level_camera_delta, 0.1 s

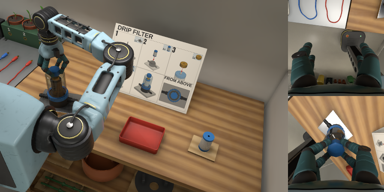R -276 708 835, 0 100 0, 76 0 65, 19, tips 20 -17 129, 19 18 130, -19 18 130, -19 -19 130. L -615 663 752, 0 100 0, 97 0 -23, 112, tips 19 66 131, 19 -66 131, -19 -66 131, -19 66 131. Base. Camera 896, 8 69 72, 99 -11 0

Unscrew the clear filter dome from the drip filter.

R501498500500426501485t499525487i500461474m500461474r500540474 L500500500500500500500 B500500500
